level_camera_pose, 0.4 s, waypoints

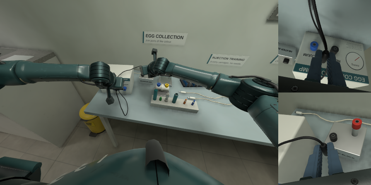R 35 335 549, -30 57 76, 94 1 35, 12. L -123 353 401, 3 82 57, -100 -1 7, 12. Base. Camera 483, 0 69 72, 100 0 0
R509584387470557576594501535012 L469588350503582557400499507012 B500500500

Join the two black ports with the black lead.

R510585398470558576594501535000 L465597352503582557400499507000
